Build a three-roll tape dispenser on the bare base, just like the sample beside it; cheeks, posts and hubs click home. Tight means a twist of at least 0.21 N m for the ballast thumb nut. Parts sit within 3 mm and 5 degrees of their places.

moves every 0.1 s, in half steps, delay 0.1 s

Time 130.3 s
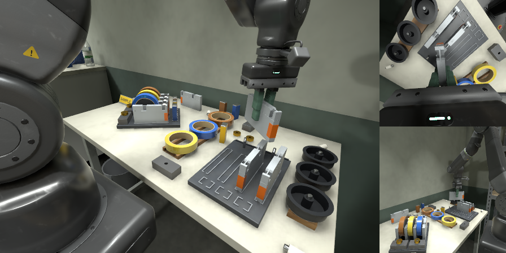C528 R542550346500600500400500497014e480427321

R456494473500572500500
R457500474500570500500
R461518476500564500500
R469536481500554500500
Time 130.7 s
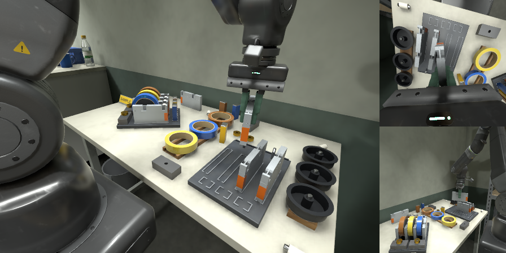C528 R533551341500600500412500547014e475424317

R478554486500538500500
R484566492500522500500
R492566496500510500500
R496558498500504500500
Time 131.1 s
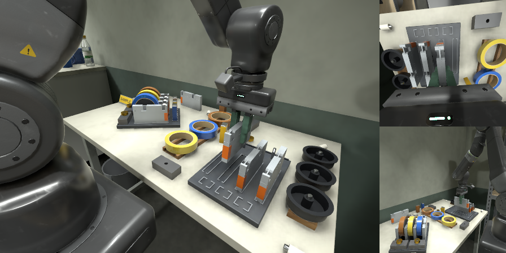C528 R530564339500600500422500563014e482428323

R499542498
R497528500
R497512500
hold
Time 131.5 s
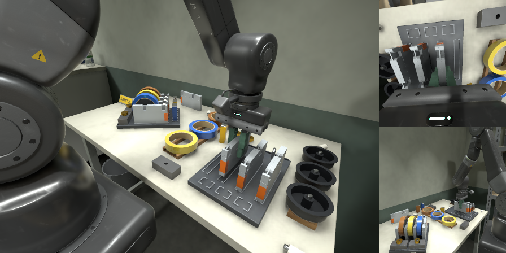C528 R530571339500600500423500564014e487431326

hold
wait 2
R499502498
R498506497
R498510497
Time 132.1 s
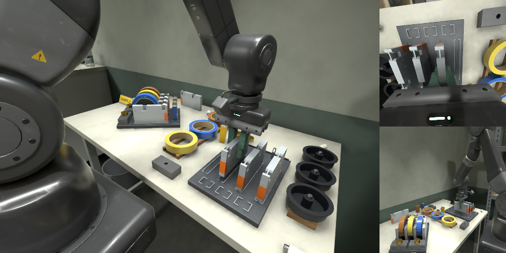C528 R530571338500600500423500563014e488431327

R499512498
R499514498
R499516498
R497518500
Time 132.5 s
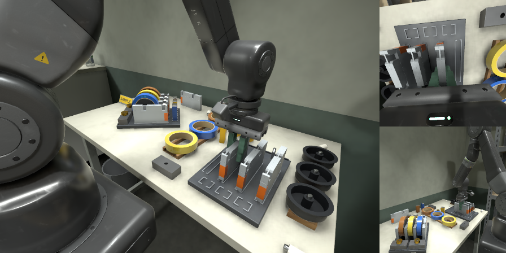C528 R530574338500600500423500563014e490433328

R497526500
hold
hold
R499516498
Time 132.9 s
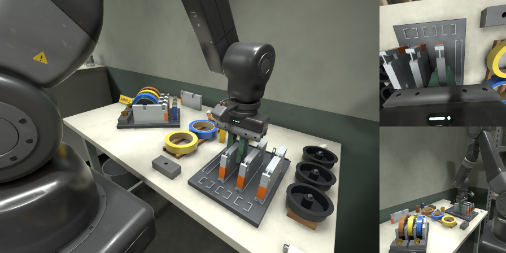C528 R530575338500600500423500563014e490433329

R499506498
R499498498
R497492500
R497490500
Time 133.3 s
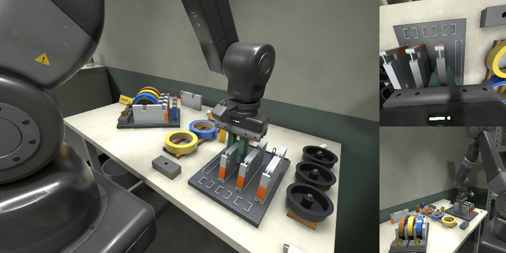C528 R530575338500600500423500563014e489433328

hold
hold
R499490498500500500514
hold
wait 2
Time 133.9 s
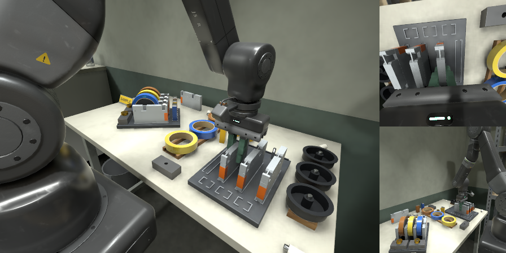C528 R530575338500600500423500563014e490433328

hold
R497496500
hold
hold
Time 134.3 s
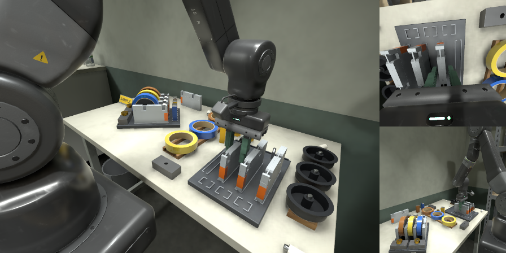C528 R530574338500600500423500563028e489432328

hold
R497488500
R497472500
R497448500
R497430502
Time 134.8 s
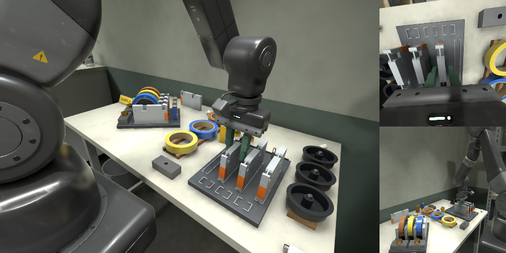C528 R530570338500600500423500563028e485429324

R494428519500494500500
R488438538500486500508
R484462563500476500500
R478484582500468500500
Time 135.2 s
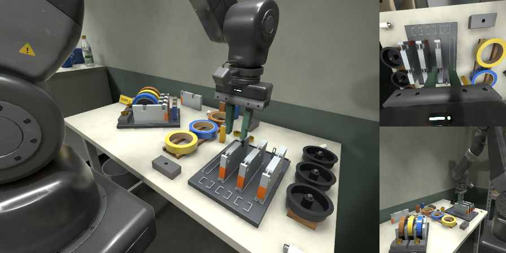C528 R528556344500600500418500558028e475425321

R477498595500464500500
R476504596500464500500
R476508596500464500500
R476508596500464500500
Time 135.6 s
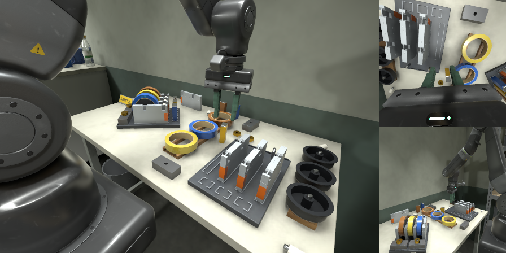C528 R523555364500600499406501535036e473427331

R476506596501464502500
R475506595501464502500
R476506594503464500500
R475506595502464499500
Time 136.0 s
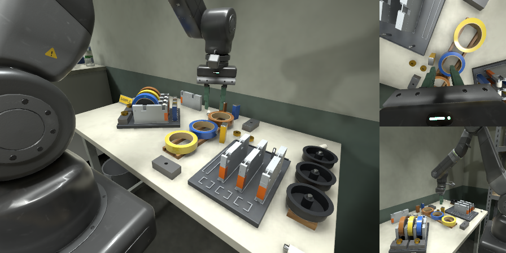C528 R518557385500600499400500508036e472432342

R476506596500464500500
R476506596500464500500
R476506594503464500500
R476506594503464500500
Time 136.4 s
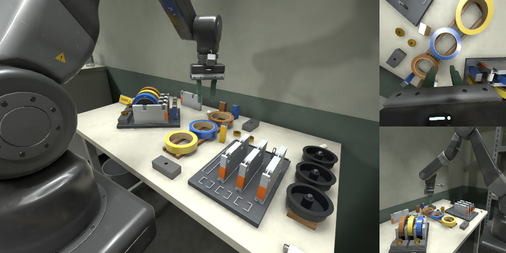C528 R513559406500600499402500481036e471439354

R476506594501464502500
R476506596500466500500
R476506596502466499500
R476506594503464500500
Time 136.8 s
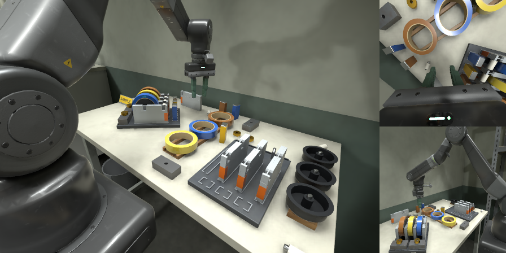C528 R508560427500600499410500456036e468448365

R478506592501464502500
R478506590500466500500
R480504578500470500500
R482502564503476500500
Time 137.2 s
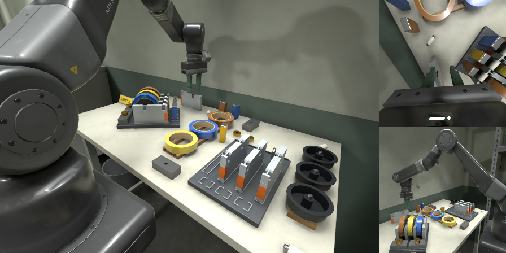C528 R503562447500600499425500434036e466459376

R490502544503482500500
R494500526500488500500
R498500511
R498498501
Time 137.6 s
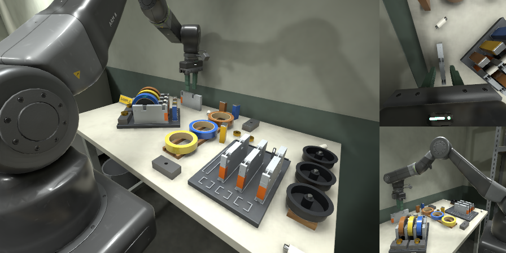C528 R501562456500600499433500426036e466464380

hold
R500498497
hold
hold
hold
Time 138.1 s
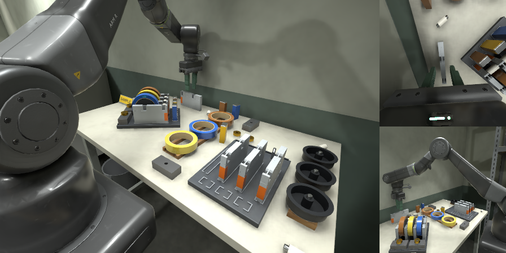C528 R501563456500600499433500426036e466464380

hold
hold
R502498496
hold
R502498496
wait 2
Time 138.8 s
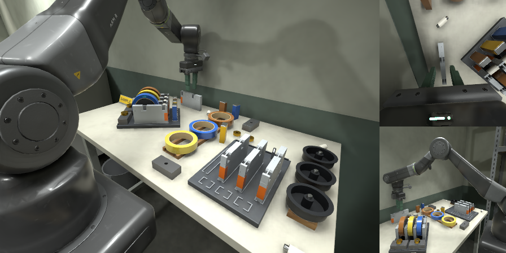C528 R502563456500600499433500426036e466464380

R500508497
R500520497
R500538497
R499550498
R499552498503500500500
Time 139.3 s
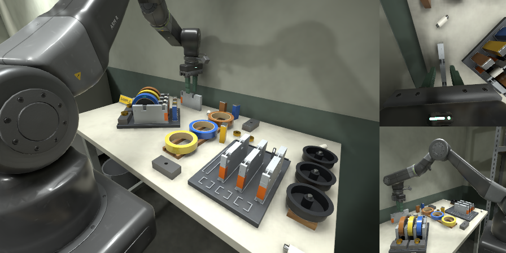C528 R502569456500600499433500426036e466467382

R500548497
R500532497
R500520497
hold
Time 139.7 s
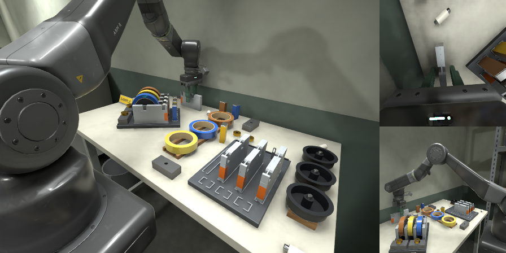C528 R502578456500600500433500426036e467470384

R502500499
hold
R499498498500500500464
R499498498
hold
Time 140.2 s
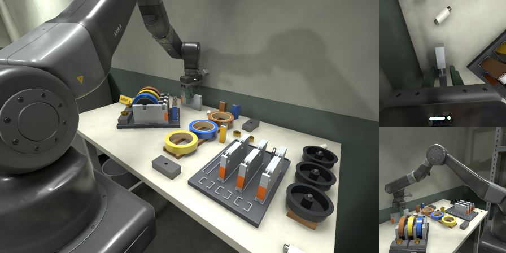C528 R502579456500600500433500426036e467471385

hold
hold
hold
hold
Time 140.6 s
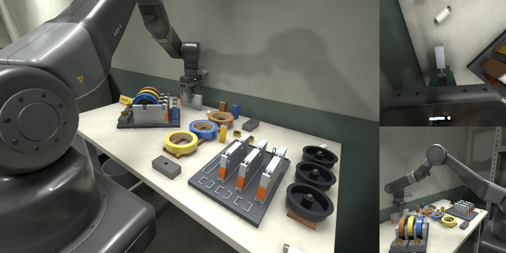C528 R502579456500600500433500426014e467471385

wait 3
R500486497
R500470497
R501444494
R502426486500496500500
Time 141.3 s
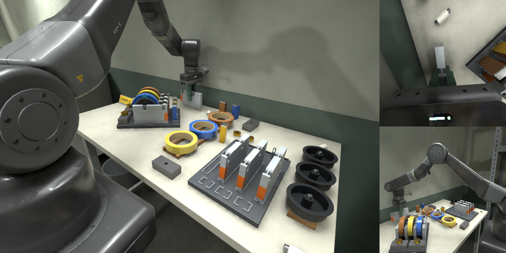C528 R502573456500600500433500426014e467467383

R505414469500488500500
R509420447500478500500
R514440423500468500500
R517462404500462500500
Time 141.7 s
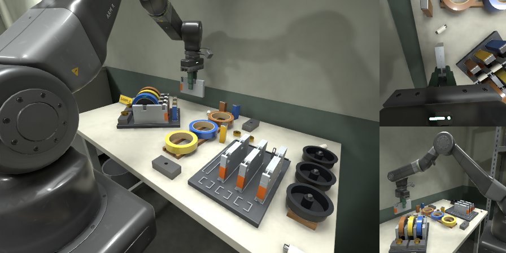C528 R503557445500600501445501416014e466454372

R519480393497456500500
R518492388499454498500
R520498387500454500500
R520498387498454501500
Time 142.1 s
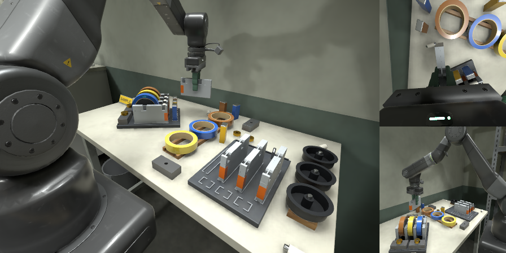C528 R508555422500600501476501403014e467441358

R520498387497452500500
R518500388499452498500
R518498388500454500500
R518498388500454500500
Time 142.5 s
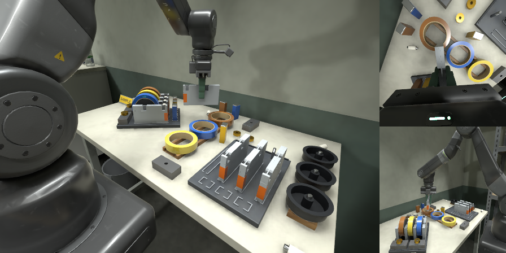C528 R512555398500600501511501401014e469433345

R520498387500454500500
R520498387499452498500
R518498388497452500500
R516500389497454500500
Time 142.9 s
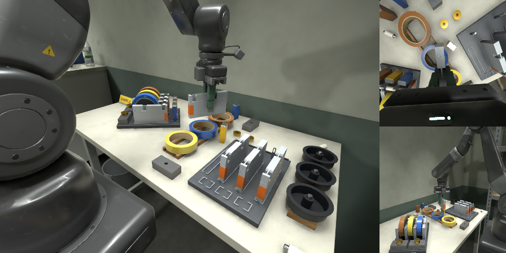C528 R516555374500600501544501410014e470427333

R518504391500456500500
R517512397500456500500
R514528411499462498500
R512544427499470498500
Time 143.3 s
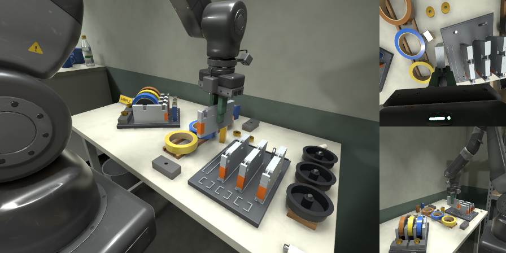C528 R520558353500600501570501428014e472425324

R508554453499480498500
R505554472499488498500
R501544487
R499528496500498500500
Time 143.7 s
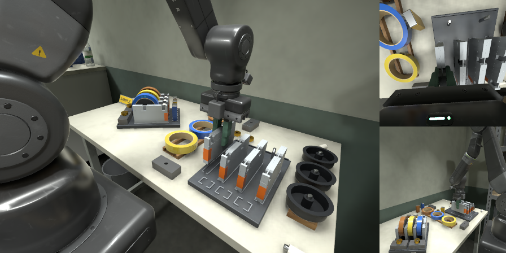C528 R521569345500600500577500436014e480429329

R499512498
hold
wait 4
R497500500
R497500502
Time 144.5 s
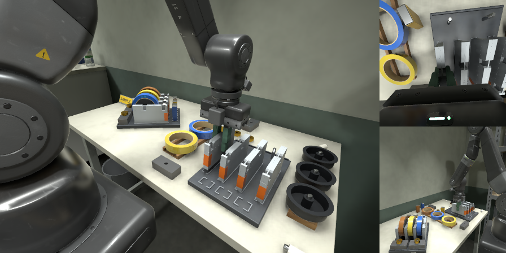C528 R521571345500600501577500436014e482430330

hold
hold
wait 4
R499502498
R500506500498500501500
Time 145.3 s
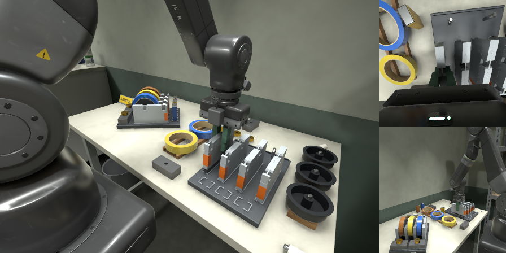C528 R521572346500600501577500436014e482430330

R500510500
R500512500
R499514498
R499516498
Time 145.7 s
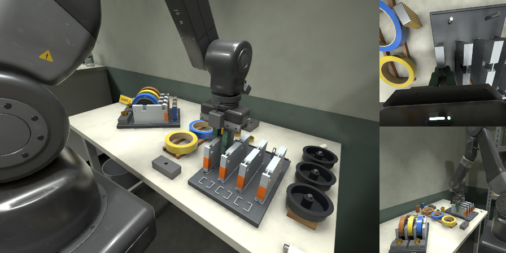C528 R521574346500600500577500436014e484432332

R499520498
R499526498
R499528498
hold
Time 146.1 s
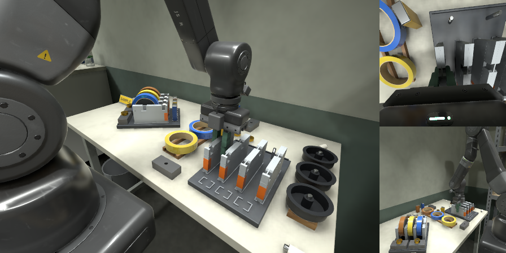C528 R521575346500600500577500436014e485432333

R499518498
R499510498
R499502498
R499494498
hold
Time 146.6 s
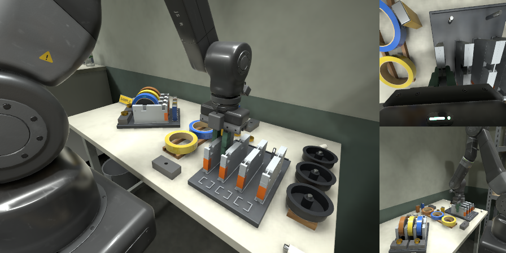C528 R521575346500600500577500436014e484432332

R499492498
hold
hold
R499494498499500498514
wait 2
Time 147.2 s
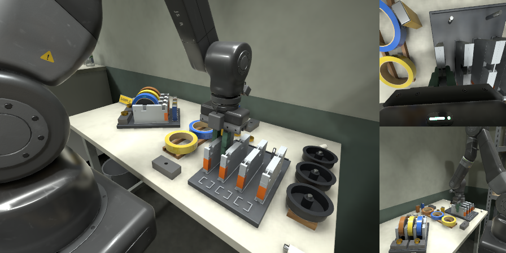C528 R521575346500600500577500436014e484432332

hold
hold
hold
hold
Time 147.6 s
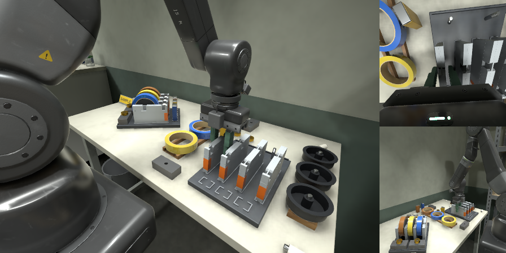C528 R521574346500600499577499436028e484432332

hold
R497488500
R497474500
R498452501500498500500
R502436506
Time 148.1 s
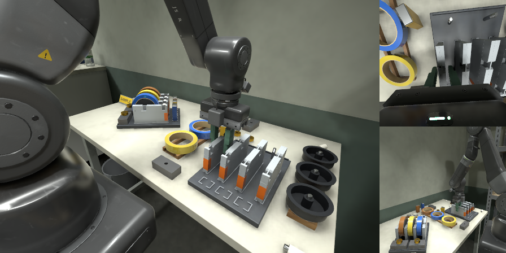C528 R521570346500600499577499436028e480429329

R505432521500494500500
R509442543500488500500
R516464567501482502500
R521488584501478502500
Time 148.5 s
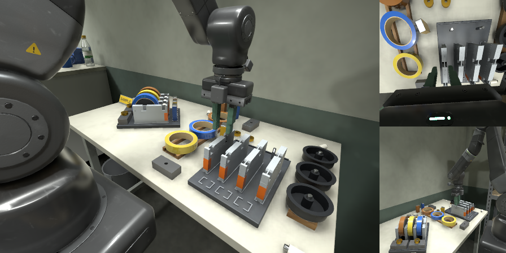C528 R523557352500600499581499442028e474426325

R524506591500476500500
R523516590502476499500
R518524573502480499500
R511528553500484500500
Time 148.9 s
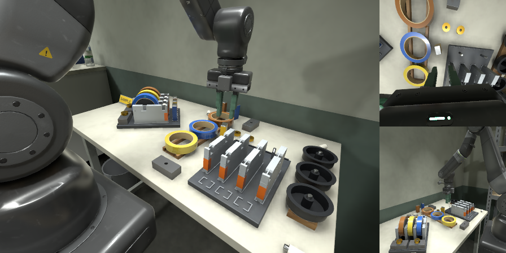C528 R528559371500600500590500457028e478432337

R508524531
R502520513503496500500
R500510503
hold
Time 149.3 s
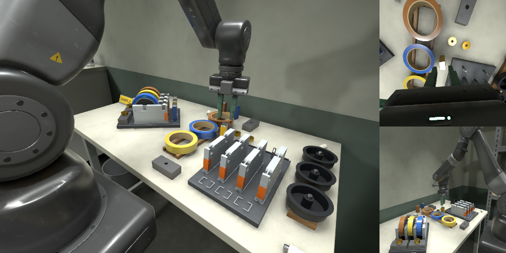C528 R529564377500600500593500462028e481435341

hold
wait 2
R499508498
R498520497
R498536497
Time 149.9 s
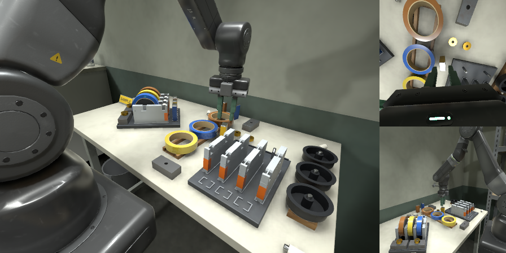C528 R529565378500600500592500462028e482436342

R498546497499498498500
R499550498
R497544500
R499532498
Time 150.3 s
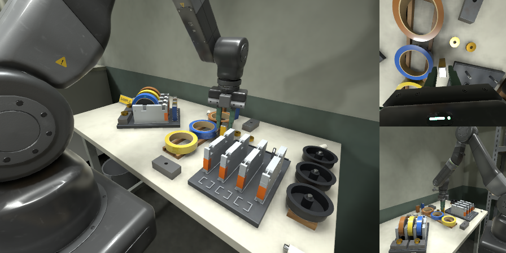C528 R529575377500600500593500463028e486441348

R499518498
R499508498
hold
hold
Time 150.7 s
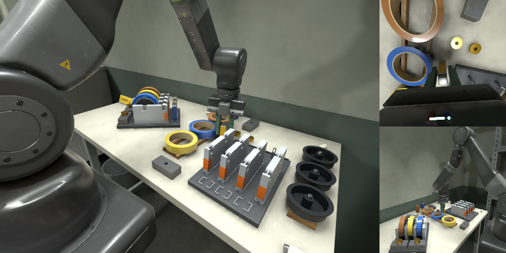C528 R529579377500600500593500463028e487443350

R499498498500500500472
hold
hold
hold
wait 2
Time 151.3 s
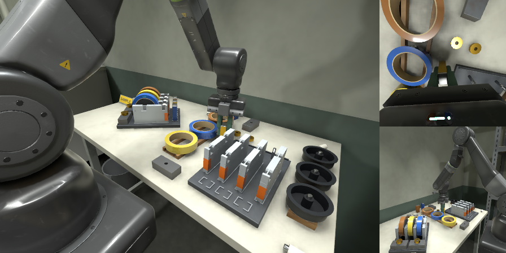C528 R529579377500600500593500463018e487443349

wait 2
R499486498
R499472498
R497448500
R498428497
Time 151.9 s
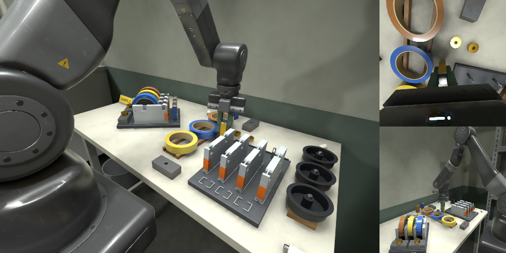C528 R529573377500600500593500463018e485439346

R497412490500494500500
R496408478500486500500
R493422456500474500500
R488444432500462500500
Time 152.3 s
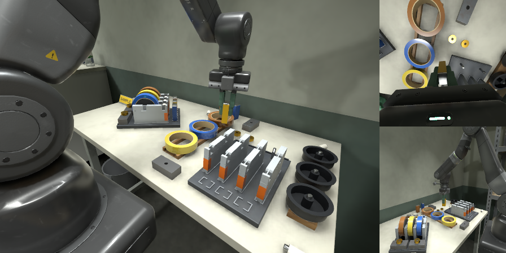C528 R528555372501600500596500473018e477430334

R486470412498448501500
R483488398498440501500
R482498392500436500500
R480500391499436498500
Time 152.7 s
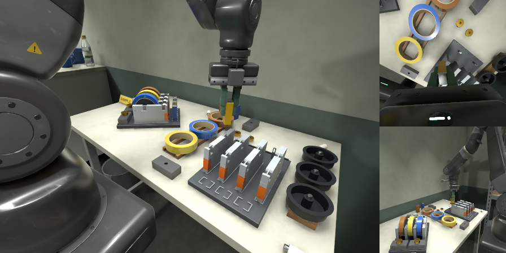C528 R525552352500600501599500515018e472424321

R482500392499436498500
R483500394497436500500
R482506397497438500500
R484516406500442500500
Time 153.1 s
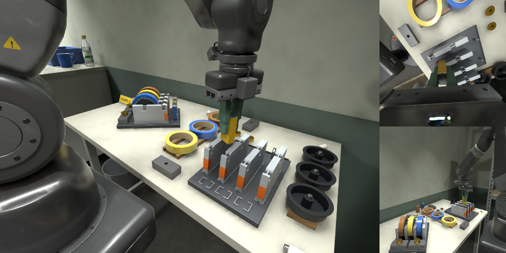C528 R521552329500600500582500558018e467421310

R488532425500454500500
R493546449497468500500
R496554474497482500500
R497552490
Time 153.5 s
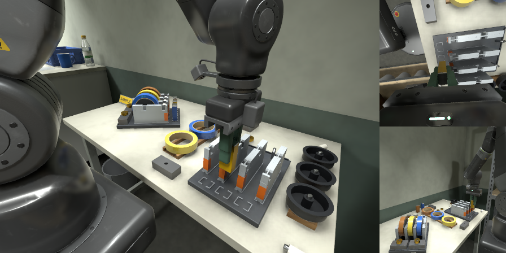C528 R520561317500600500564500577018e474422310

R498542497500498500500
R499528498
hold
R498502501
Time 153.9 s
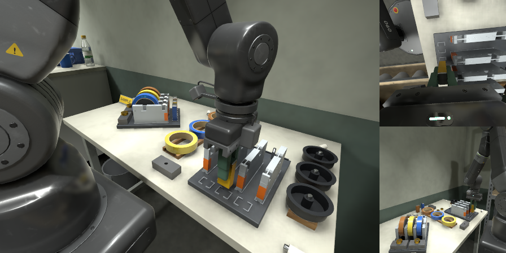C528 R520568317500600500564500577018e481425314

hold
hold
hold
R500514500
R498528501
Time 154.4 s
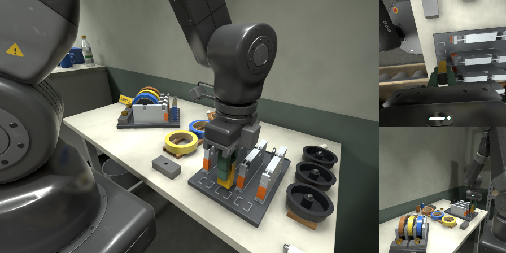C528 R520569317500600500564500577018e482426315

R498530501
R497524500
R497520500
R499518498
